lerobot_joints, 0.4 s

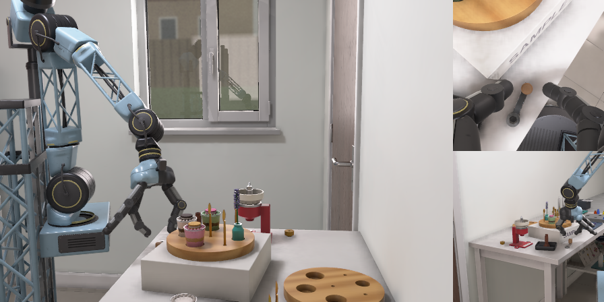R joints 7 -6 -42 136 -40 30 152, 308 -423 70, 5 -46 -88, -98 -17 4, 41, tips 0 -34 176, 30 122 160, 0 30 178, -30 123 159. Torso joints 303. Camera 222 -1555 417, 23 96 -14, 97 -23 -1
{"j1.pos": 7.3, "j2.pos": -5.6, "j3.pos": -42.1, "j4.pos": 136.4, "j5.pos": -40.3, "j6.pos": 30.2, "j7.pos": 151.8, "grip.pos": 27, "thumb_x.pos": 0.0, "thumb_y.pos": -34.0, "thumb_z.pos": 175.8, "index_x.pos": 30.3, "index_y.pos": 121.9, "index_z.pos": 159.5, "middle_x.pos": 0.0, "middle_y.pos": 30.4, "middle_z.pos": 177.8, "ring_x.pos": -30.3, "ring_y.pos": 123.1, "ring_z.pos": 158.5, "t1.pos": 302.9}

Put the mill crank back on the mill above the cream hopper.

{"j1.pos": 7.0, "j2.pos": -2.8, "j3.pos": -43.5, "j4.pos": 136.2, "j5.pos": -35.9, "j6.pos": 29.0, "j7.pos": 148.2, "grip.pos": 27, "thumb_x.pos": 0.0, "thumb_y.pos": -33.2, "thumb_z.pos": 175.8, "index_x.pos": 30.3, "index_y.pos": 126.1, "index_z.pos": 155.3, "middle_x.pos": 0.0, "middle_y.pos": 30.9, "middle_z.pos": 177.9, "ring_x.pos": -30.3, "ring_y.pos": 125.0, "ring_z.pos": 156.7, "t1.pos": 302.8}
